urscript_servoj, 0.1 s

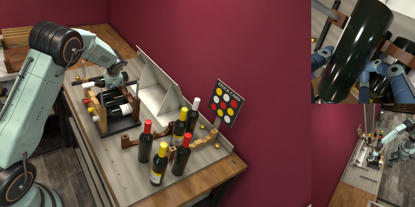R joints -37 32 93 -148 -28 -78, 467 444 168, 16 49 -86, 1 -87 -49, 37, tips 0 -61 146, 6 7 143, -7 7 144. Torso joints 311. Base. Camera 127 -448 868, 44 62 -65, 86 -49 11
servoj([-0.6430, 0.5670, 1.6311, -2.5836, -0.4868, -1.3561])
rq_move(189)
set_thumb([0.000, -0.061, 0.146])
set_index([0.006, 0.007, 0.143])
set_middle([-0.007, 0.007, 0.144])
set_torso([0.311])
set_base([0.000, 0.000, 0.0000])

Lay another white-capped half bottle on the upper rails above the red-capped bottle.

servoj([-0.6393, 0.5676, 1.6408, -2.5554, -0.4780, -1.3840])
rq_move(215)
set_thumb([0.000, -0.018, 0.137])
set_index([-0.008, -0.019, 0.125])
set_middle([0.008, -0.020, 0.125])
set_base([0.000, 0.000, 0.0005])
